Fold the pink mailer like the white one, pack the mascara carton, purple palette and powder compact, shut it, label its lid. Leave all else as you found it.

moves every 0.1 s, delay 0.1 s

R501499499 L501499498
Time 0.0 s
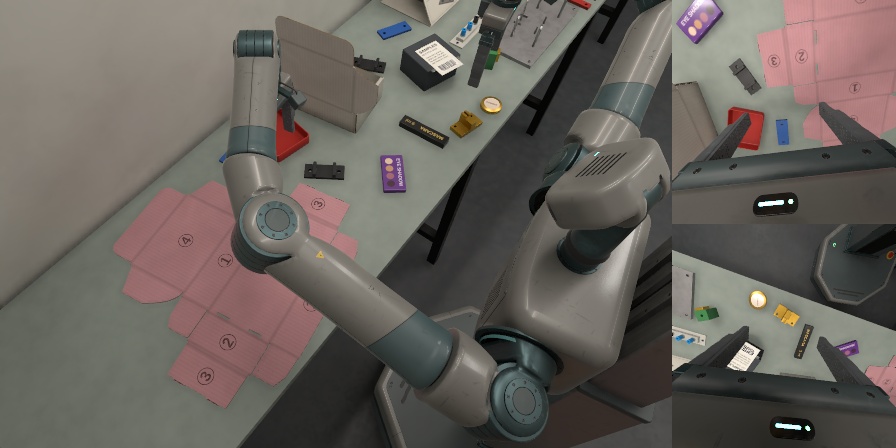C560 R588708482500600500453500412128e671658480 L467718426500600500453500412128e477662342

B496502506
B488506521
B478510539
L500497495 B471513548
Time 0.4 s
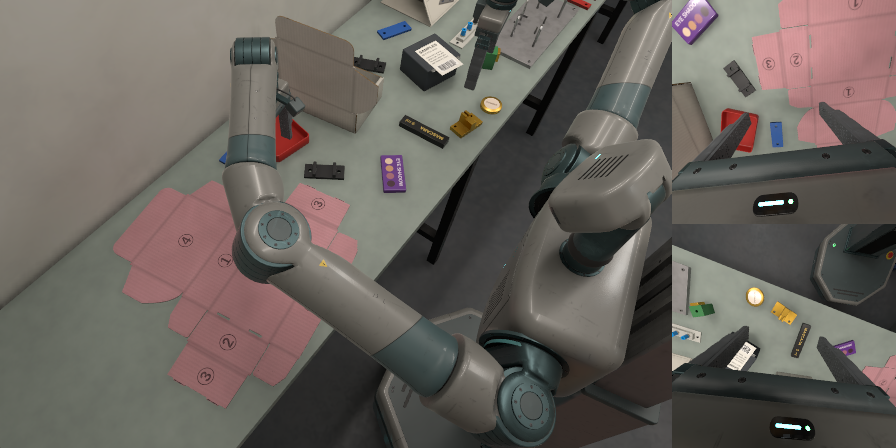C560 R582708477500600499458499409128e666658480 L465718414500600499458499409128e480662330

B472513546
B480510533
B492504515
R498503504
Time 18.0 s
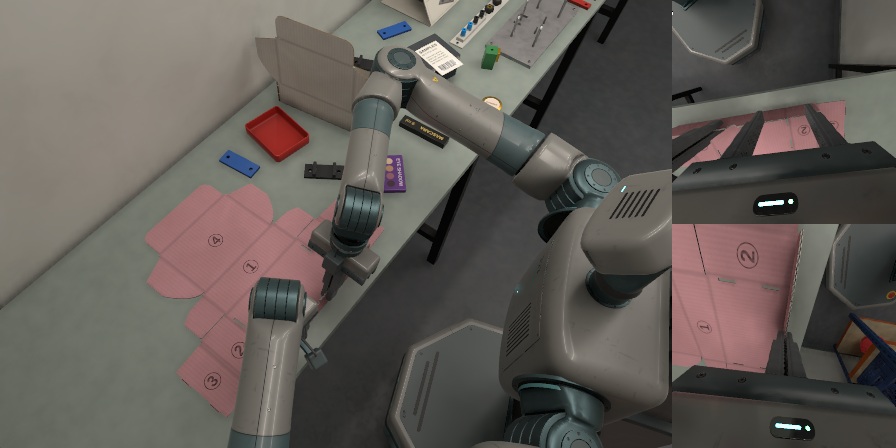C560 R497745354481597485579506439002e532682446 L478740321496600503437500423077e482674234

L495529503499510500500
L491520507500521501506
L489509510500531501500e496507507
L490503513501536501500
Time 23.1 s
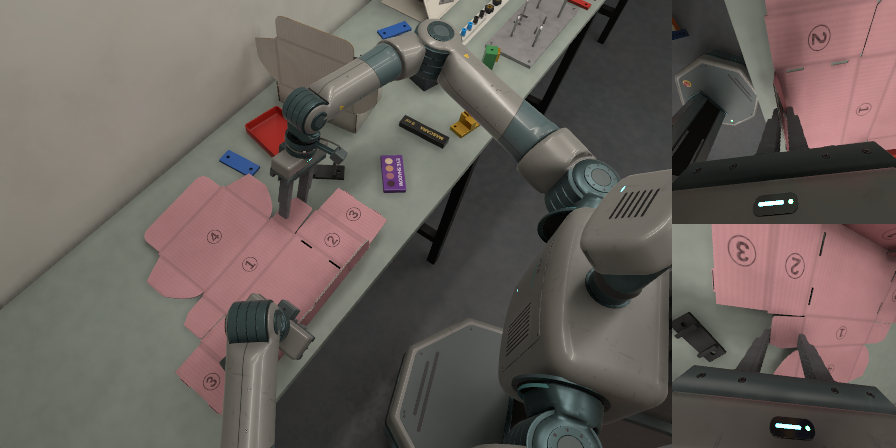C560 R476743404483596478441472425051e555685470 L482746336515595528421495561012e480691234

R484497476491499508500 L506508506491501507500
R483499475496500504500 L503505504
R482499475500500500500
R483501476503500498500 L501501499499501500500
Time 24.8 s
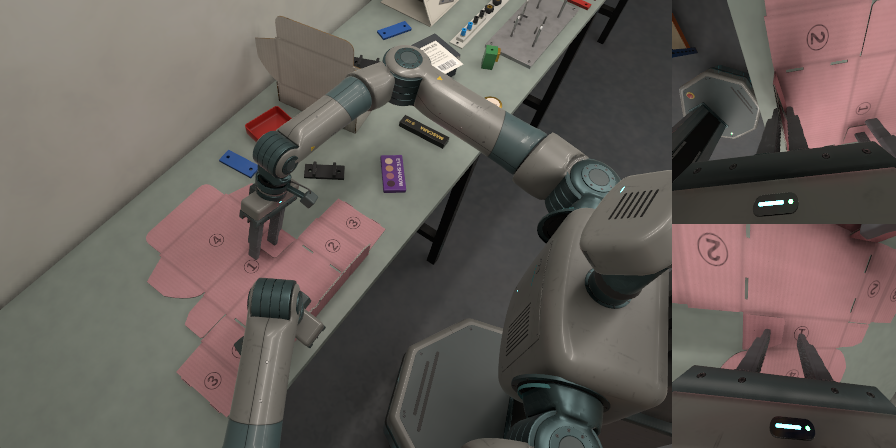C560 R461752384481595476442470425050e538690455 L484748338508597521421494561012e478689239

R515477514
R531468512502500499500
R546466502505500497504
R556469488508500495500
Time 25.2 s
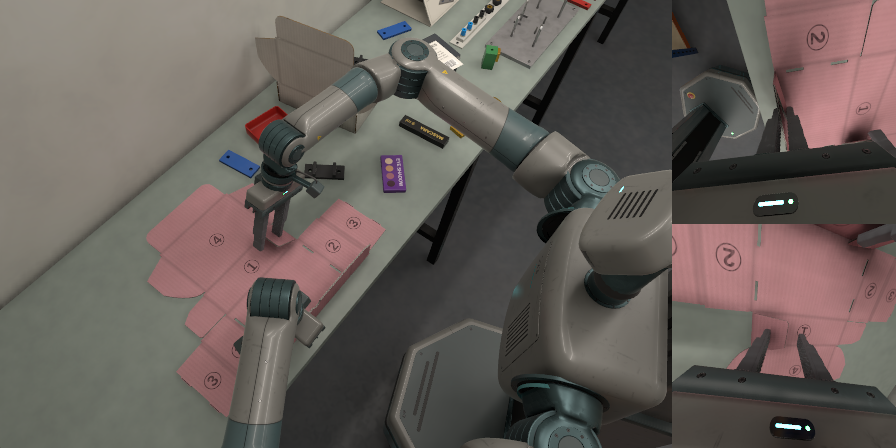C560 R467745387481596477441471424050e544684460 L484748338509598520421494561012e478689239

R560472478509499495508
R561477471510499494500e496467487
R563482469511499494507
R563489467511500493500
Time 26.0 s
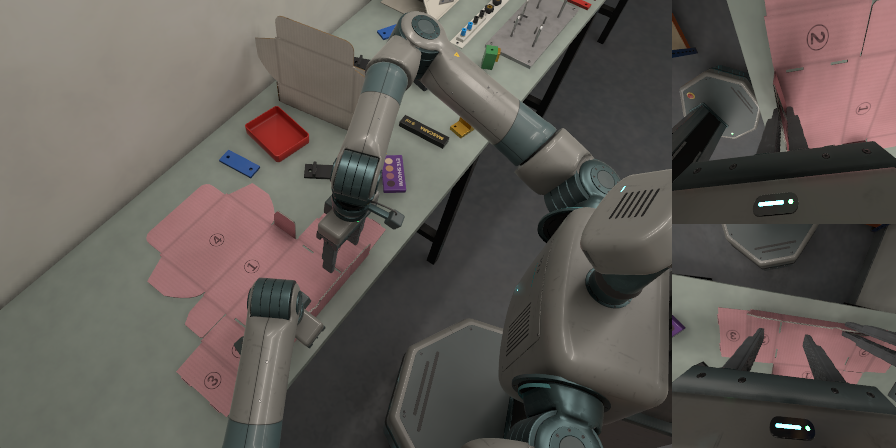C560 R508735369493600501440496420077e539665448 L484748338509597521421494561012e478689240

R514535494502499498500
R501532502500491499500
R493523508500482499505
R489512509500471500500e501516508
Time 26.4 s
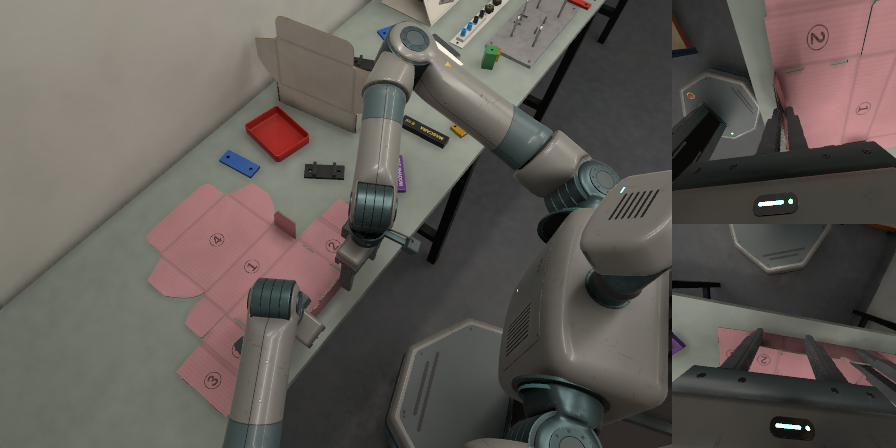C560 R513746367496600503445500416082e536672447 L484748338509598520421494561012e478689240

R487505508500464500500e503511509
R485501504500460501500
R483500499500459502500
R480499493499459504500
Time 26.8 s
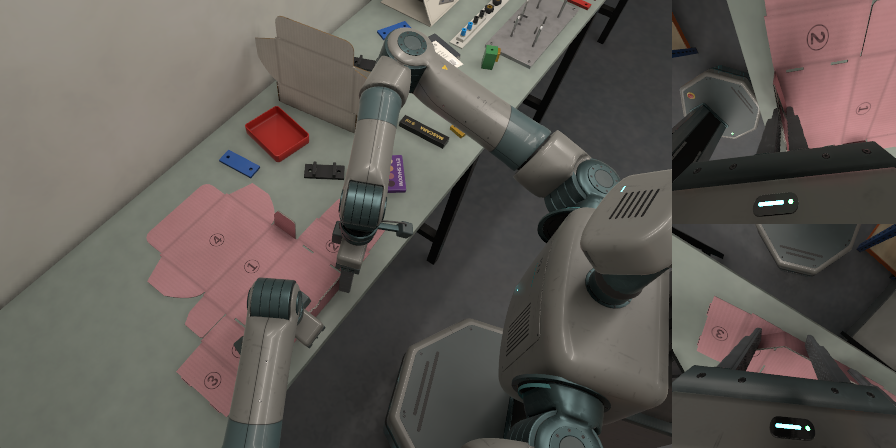C560 R508748369495600501485501401082e536676449 L484748338509598520421494561012e478689239

R480500487498459505488
R482500482498460507500
R485499478497460508479e494510494
R490498477498461508500e495506495
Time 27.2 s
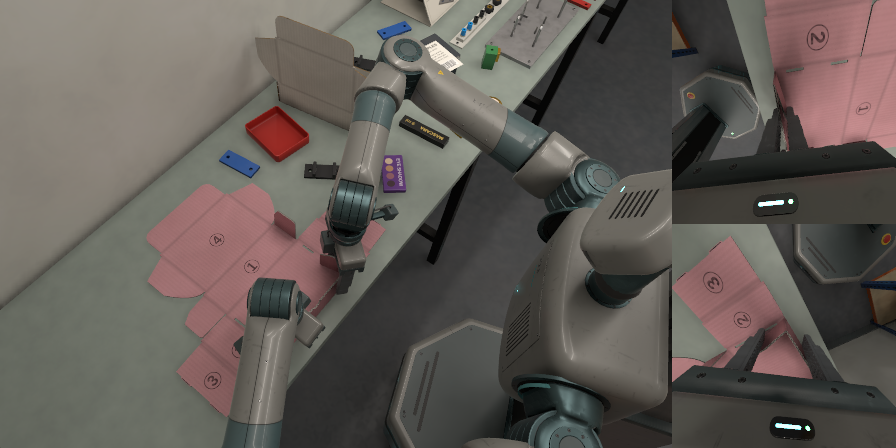C560 R501749364490599495534499406056e534680448 L483748338509598520421494561012e478689239

R493498478499462508490
R498499483500466508477
R500499488500472506476
R501499494500483504500
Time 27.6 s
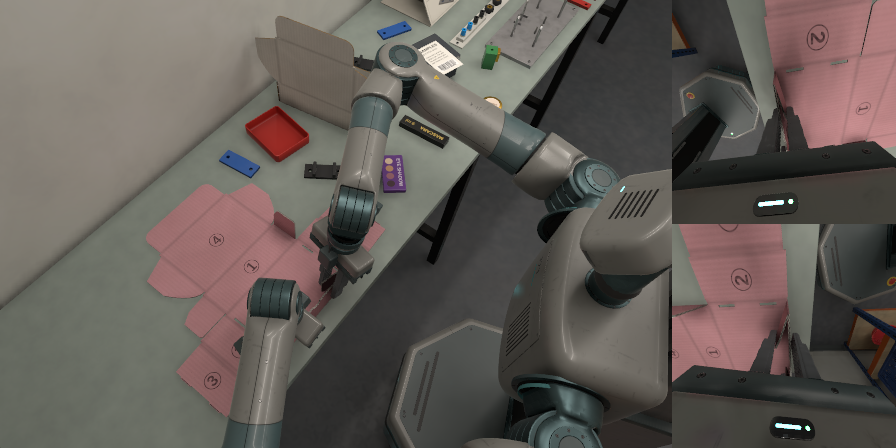C560 R498748357484598488572503430017e533682446 L483748338508598521421494561012e478689239

R501499498500492502483
R501499500
hold
hold
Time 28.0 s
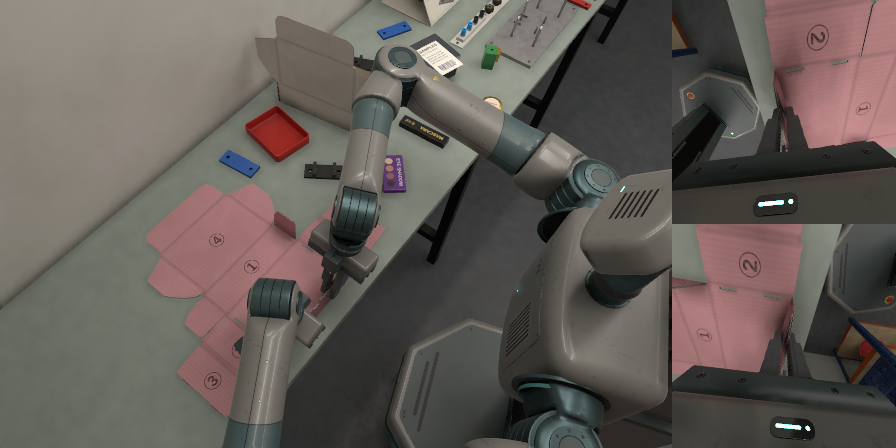C560 R498748356483598487578506438012e533682446 L484748338508598520421494561012e478689239

L501499500500500500500
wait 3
R501500500 L501499500500500500518
L501497500
R501501499 L501487500499501500500
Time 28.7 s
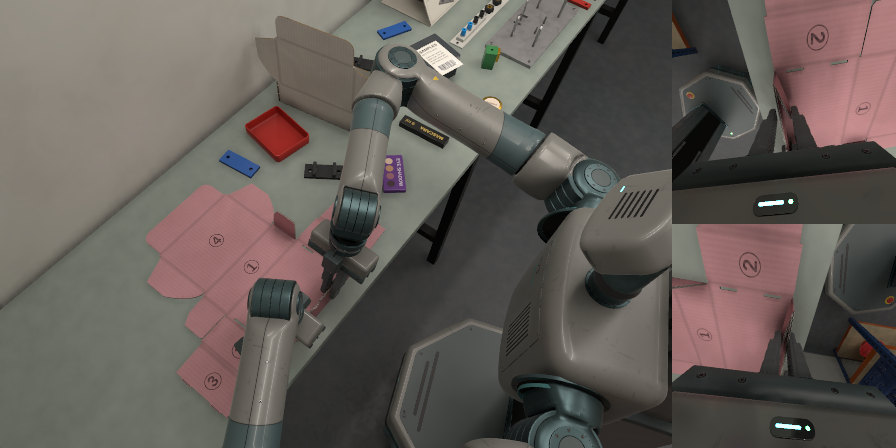C560 R498748356483598487579506438012e533682446 L484748338508598521421494561030e478689239

L499475501499499499503
R501500500498500501500 L488465502498490497500
R502499501497500501500 L473461502497479495504
R502497501495500503500 L458467503496467493500
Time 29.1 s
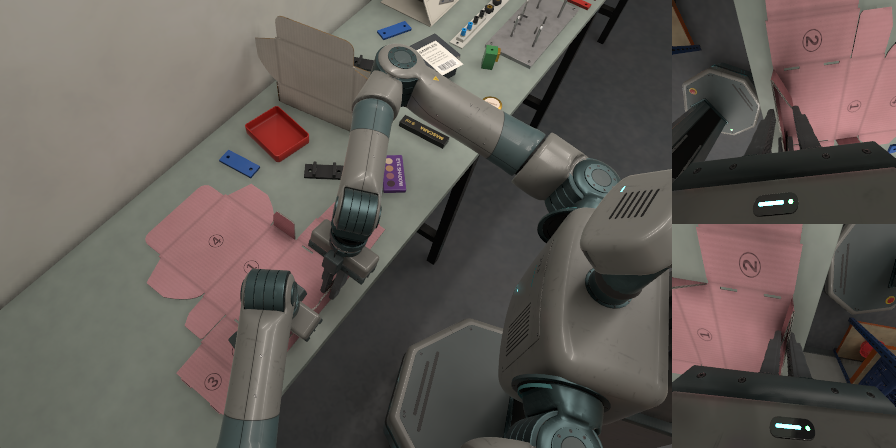C560 R498748357482597487578506438012e533682447 L480738338510598519415498553037e478683241

R504497501494499503500 L447476504495459492503e498483516
R503496502493499504500 L443485504494454490500e497486520
R503496502493499504500 L442487503494453490503
R502496502494500504500 L442492503494453491500
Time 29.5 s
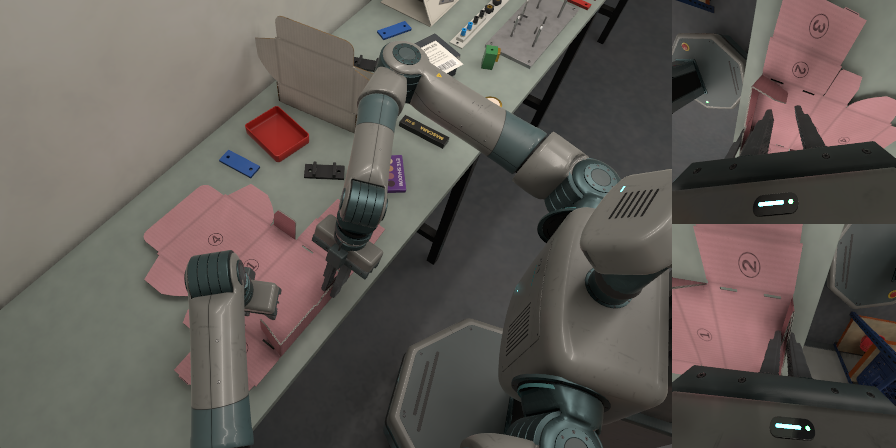C560 R499747357478596480579506438012e536684452 L460731339512598518401512503043e477678247

R502496501494500504500 L441497503494453491504
R502497501495500504500 L441506504494453491500
R502497501495500503500 L442513504494454491503e493503537
R502498501496500502500 L448523503494459492500e494507536
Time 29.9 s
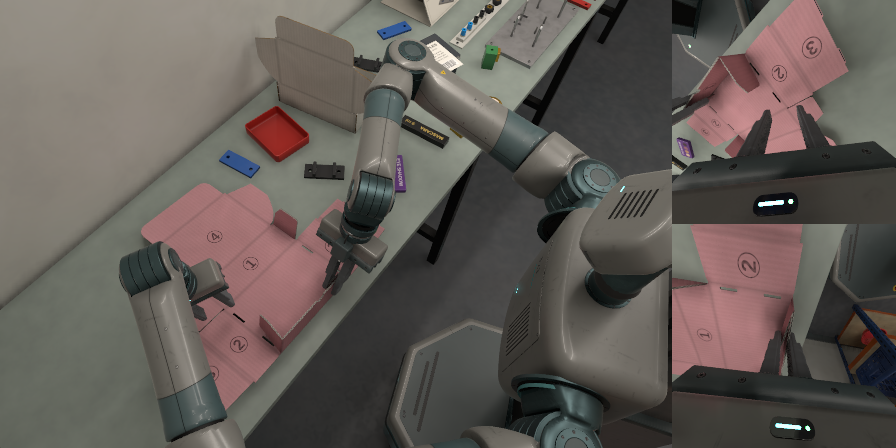C560 R499746358473593476578506438012e539686455 L439732341514597518417521448050e475678258

R502498501496500502500 L457529503495466494500
L475534504497478497500
L493532507
L507520511
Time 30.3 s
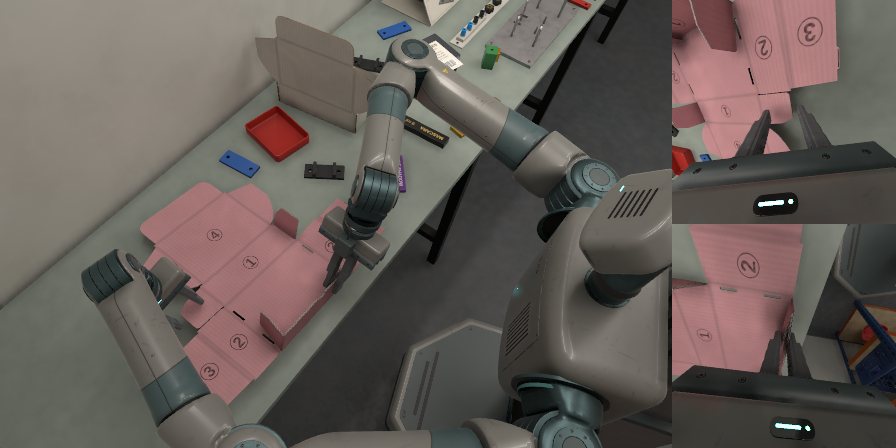C560 R499745358472592473578506438011e541686457 L428743342515597518440523424050e474682266

R501500499500500499500 L513504515501499500500
R500503498504500496500 L515492518505500497500
R498506496508500493500 L516488520509500493500
R496507494510499493500 L518493522511500492500
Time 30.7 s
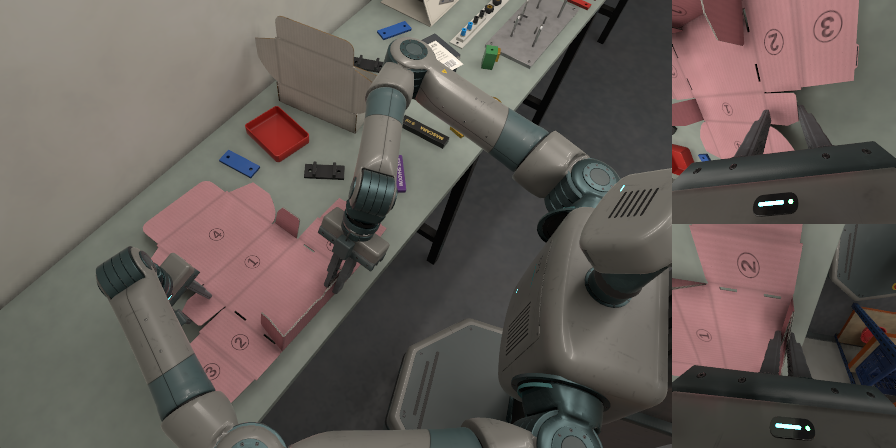C560 R500747358477595479578505437012e538684453 L432742348517596522441528425051e474684266

R496507494509499494500 L519498523510500492500
R498505496506498496500 L520500523505500496500e499505507
L520498524500500500500e500498512
L520500524496500503500e500493518
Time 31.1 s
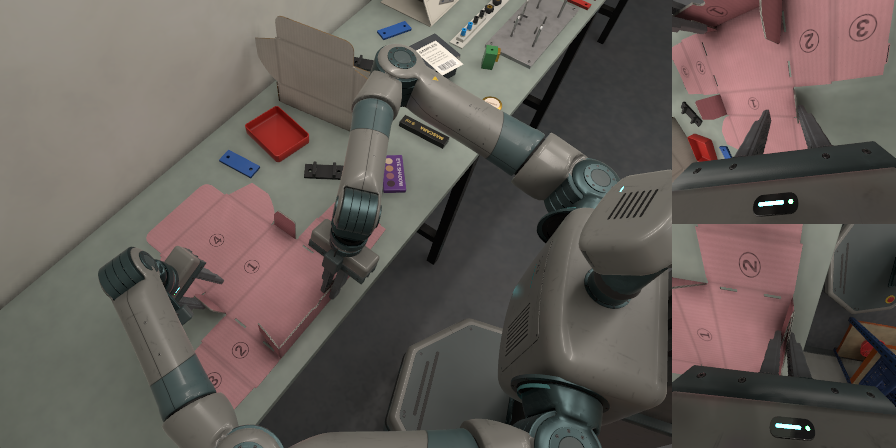C560 R498748356482598487578506438012e533682446 L439742356523593529443537427051e473686267

L519504524496500504500e500495518
L517510522497500503500
L516514519498500502500
L514518516
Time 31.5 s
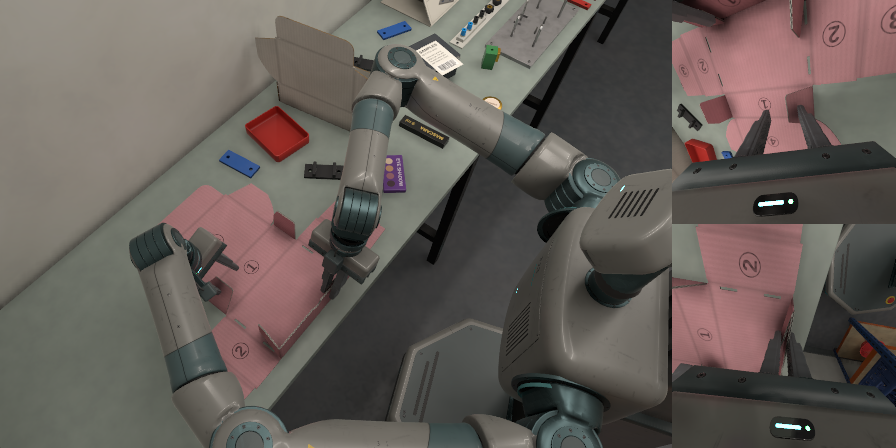C560 R498748356482598487579506438012e533682446 L445745364519595525442531425050e473684272

L512520514
L508518509
L505514505
hold
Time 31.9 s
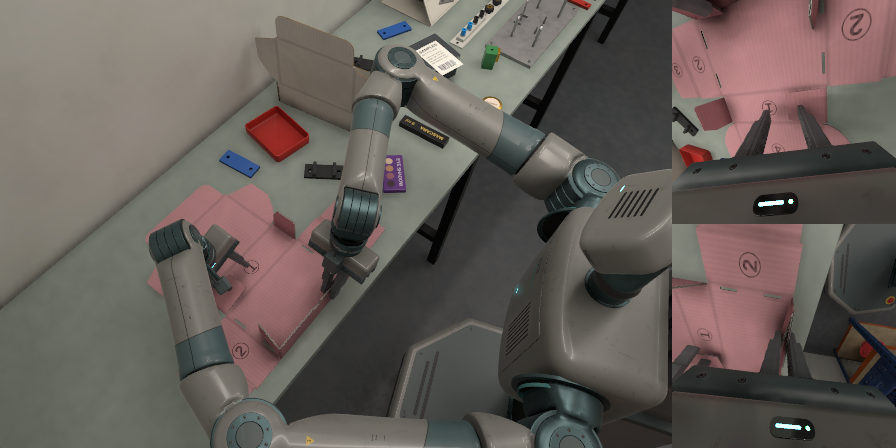C560 R498748356483598487579506439012e533682446 L448752367519595524441531425050e473688275

L502503501
hold
hold
L500494498
L497487495
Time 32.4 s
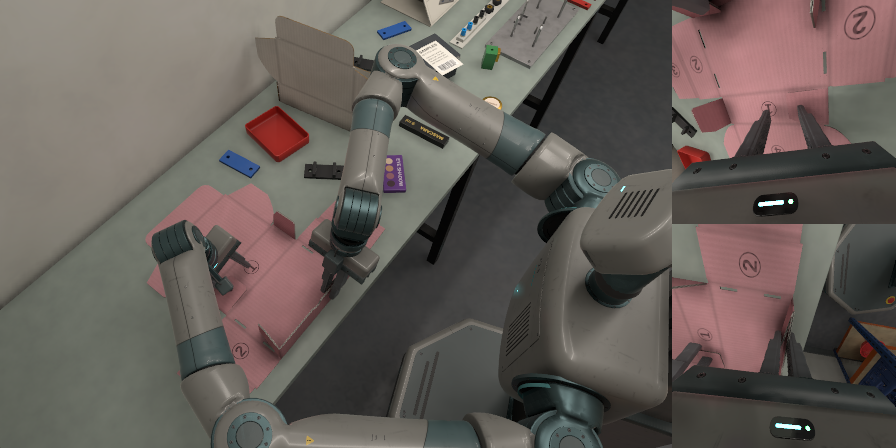C560 R498748356482598487579506439011e533682446 L448752367519595524441530425050e473688275

L493479490
L489477485500500499500
L484483482495501499500
L480493480488501499497
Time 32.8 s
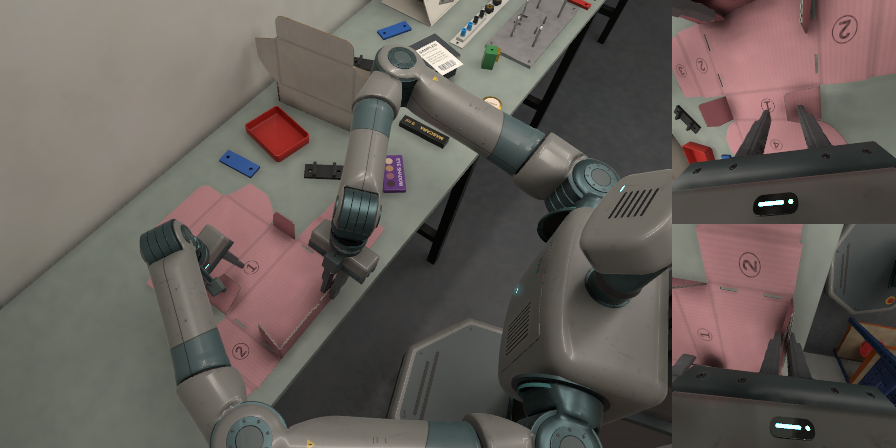C560 R498748356482598487579506439012e533682446 L444745363520595523441530425050e473685274

L479504482480502499500e505490550
L479511484475503500496
L481512488474503500500
R501500500500500499500 L485510490477503500477
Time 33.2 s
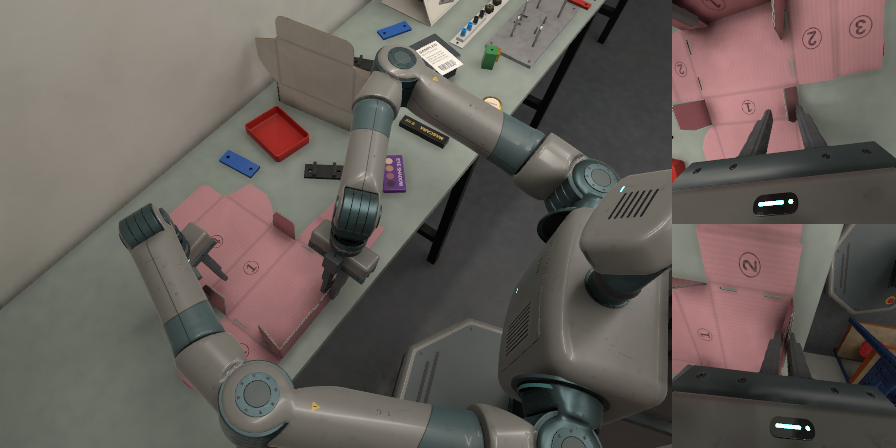C560 R498748356482598487579506439011e533682446 L436748357521598497439511421043e476683293

L491506493485501501500
L497502496
hold
L501499499499500501480
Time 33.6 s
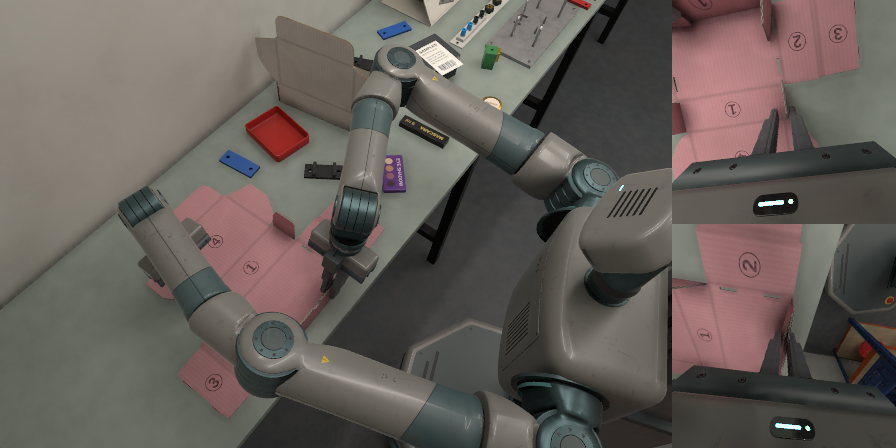C560 R498748356483598487579506439011e533682446 L433749356521597484439500421020e478684304

hold
hold
hold
hold
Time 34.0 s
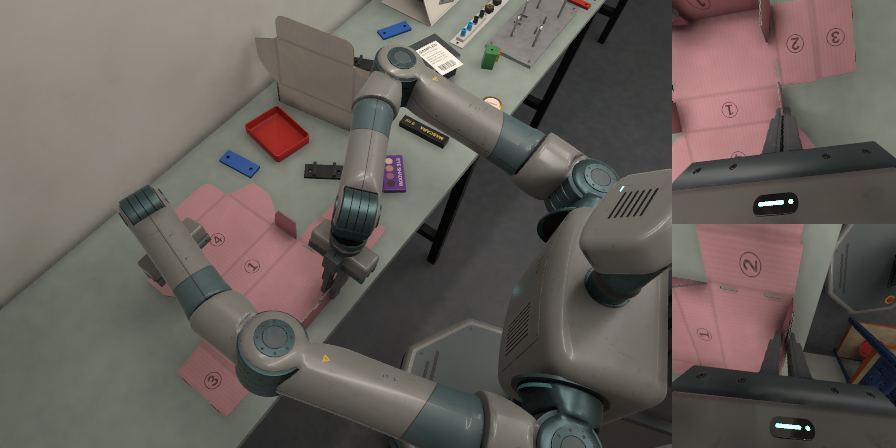C560 R498748356483598487578506438012e533682446 L433749356520597483438499421002e478684304

hold
R500501500499499499500 L503497499504500504500
R500501500498499498500 L505494498508500509500
R500501500497499497500 L506492496513500515500
R500501499497499497500 L507491495515500517500
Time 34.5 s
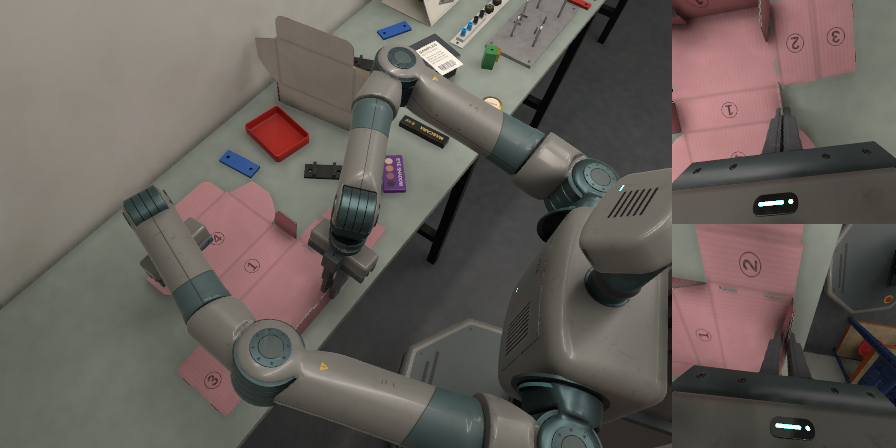C560 R498748357484598486579504438012e533683447 L434748355513599488438499421002e476680291

R500501500497499497500 L508491494516501518500e497485430
R500501500497499496500 L509491494516501519500
R499501500497500496500 L510491494517501521500
R500501500497500496500 L511492493517501521500
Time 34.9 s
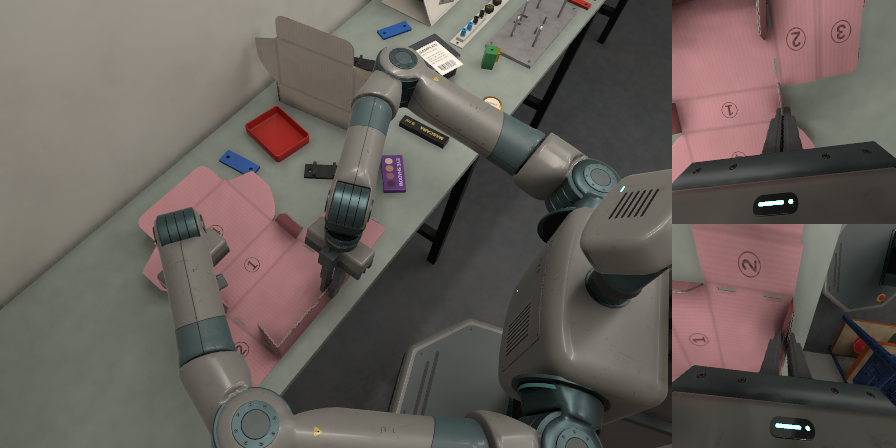C560 R498748357488598483579498438012e534685449 L436745353489599507439499421002e475674266

L511493493517501521500
L512495492517501521500
L512496492517501521500
R501501499 L513498491516501520500
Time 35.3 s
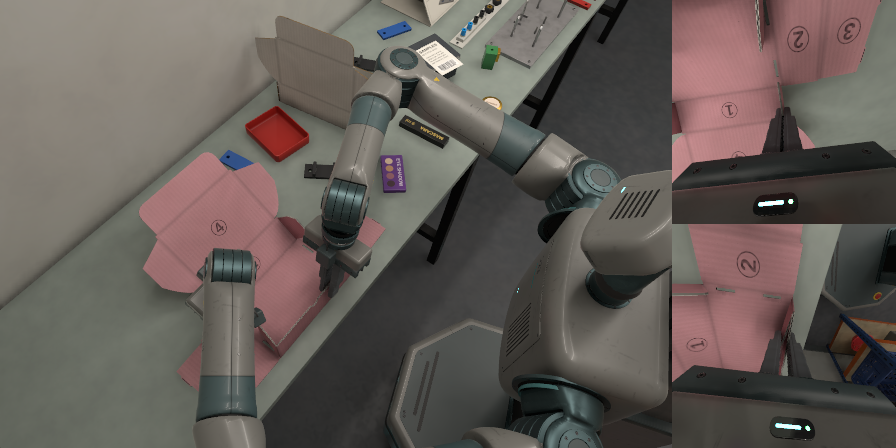C560 R498748357489598482578497438012e534685449 L440742350463588528439499421002e478676246

L513499491516501520500
L513500491516501520500e508530465
L513502492516501520500e508534467
L513503493515501520500e507541472
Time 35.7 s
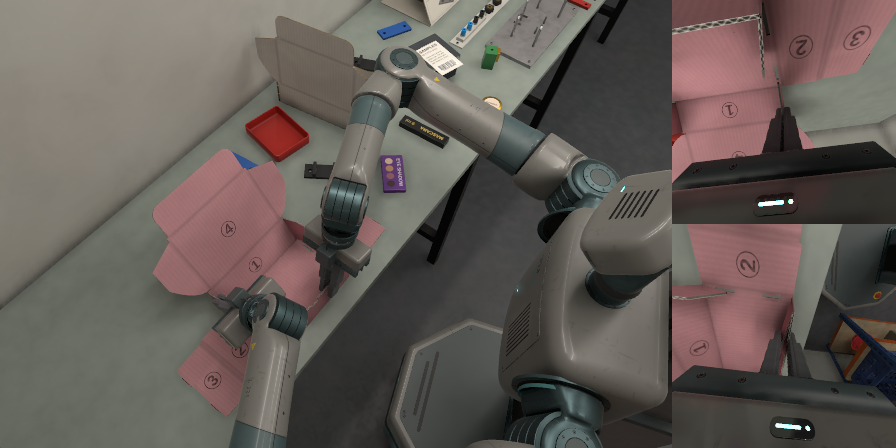C560 R497748357489598481578497438012e534685449 L444741347441567545439500421002e481686231

L512504493515501520500e507548476
Re499503500 L512505493515501519500e509552479
L510506494513501517500e510548482
L509506495511501515500e510543486
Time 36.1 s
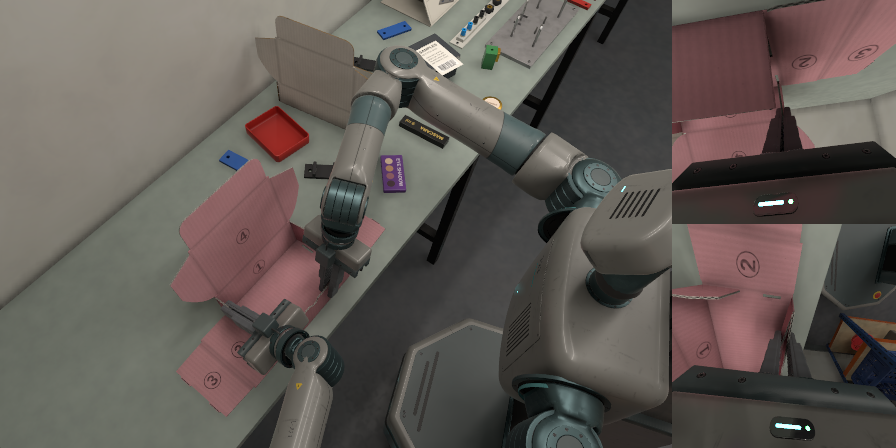C560 R497748357489598481578497438012e534685449 L448742344427539556439500421002e485704223

L507505497507501510500e507527492
Le503512498
hold
hold
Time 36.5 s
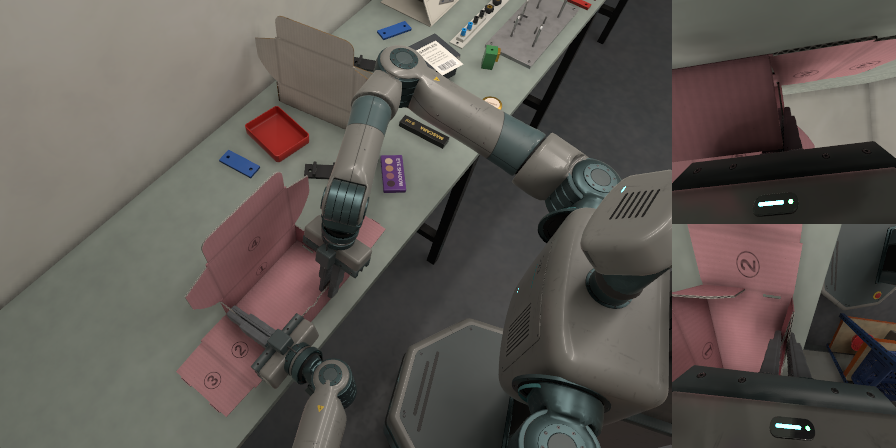C560 R498748357489598481578497438012e534685449 L449742343424527559439500421002e486709221

hold
R501499499501499500510
R502496499502499502508
R502485498502499502500
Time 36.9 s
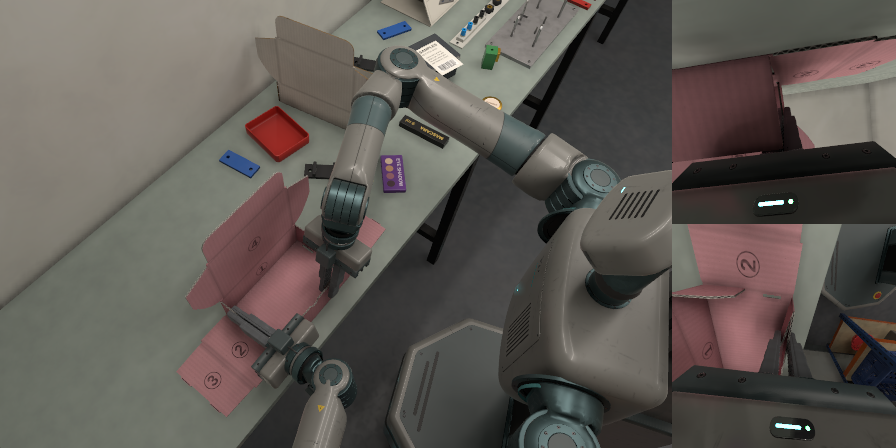C560 R497749357489598482578498438021e534685448 L450742343425527560438500422002e486709221

R502472500501500501500
R504460507499505500500
R508457517497512499500e517476515
R514468532494523498500e531482533
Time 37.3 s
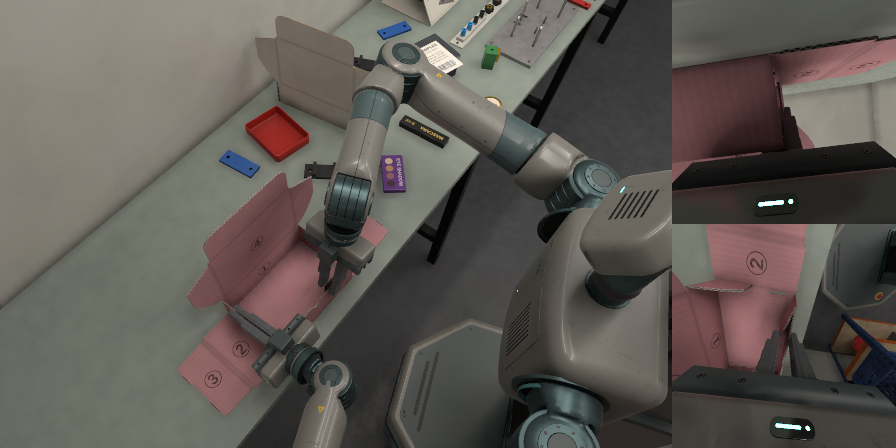C560 R498739358487598483577499436020e536678450 L450742343425527560438501422002e486709221

R520483547491534497496
R523495556489540496500
R524499559488543496496 L498503500501499501500
R524500559488543495500 L497503498503499499500
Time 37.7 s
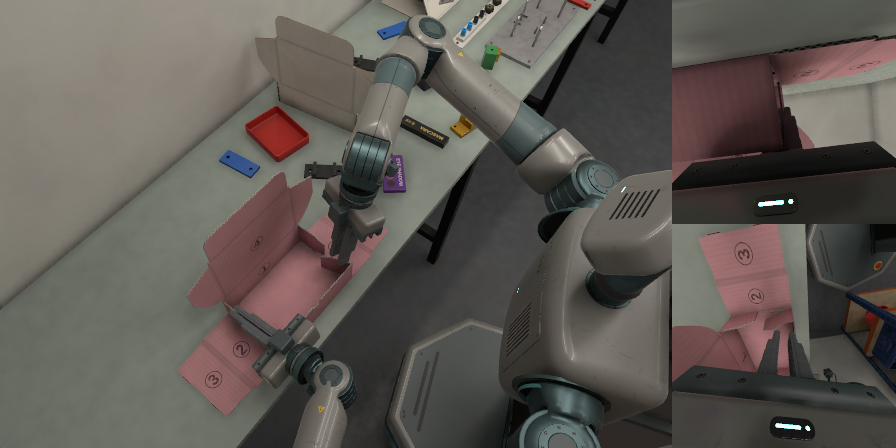C560 R505733374482596479545489411012e554677468 L450742343425527560438500422002e486709220

R524500559488543495497e567511546 L496503497506499497500
R524501559489543495500e569510541 L496503495508499495500
R523502559489543496500e572511536 L495503495509499495500
R523503559489543496500e573514531 L495503495509499494500
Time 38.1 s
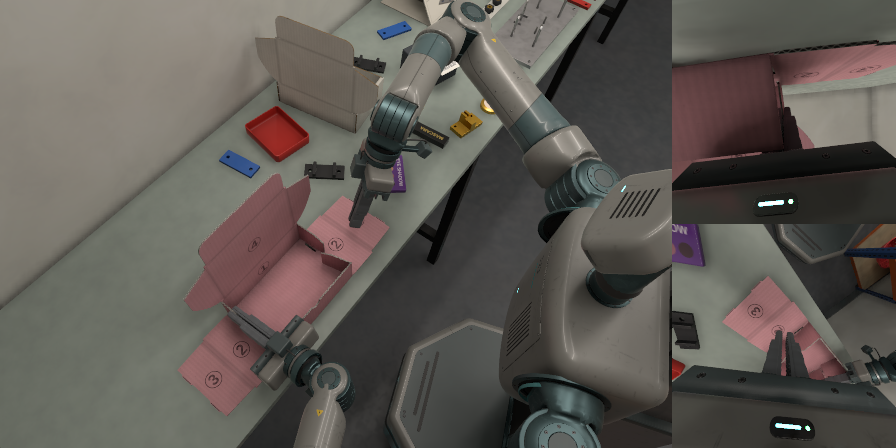C560 R513733395475594476493474404007e579681483 L450742342426527562438508422002e488710217

R522506557489541496493e571515525 L495503495509499494500
R516519543490532497500 L496503496507499496500
R508533524492521499500
R496532501495511500500 L497503498
